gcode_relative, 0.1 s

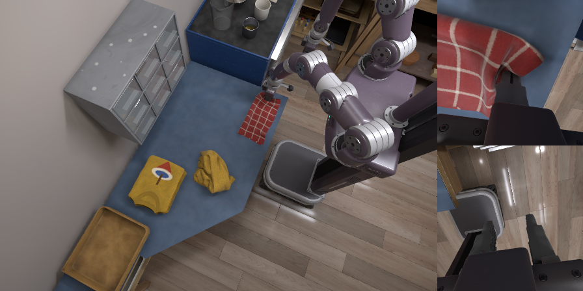R 314 -336 923, 1 0 -100, 0 -100 0, 44. L 405 -120 774, 0 3 -100, 0 -100 -3, 2. Base. Camera 369 620 1957, 14 -30 -94, -91 -42 0

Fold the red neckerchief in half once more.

T2 G91 G1 X0.0 Y0.0 Z0.0 A0.0 B0.0 C0.0 S4.8
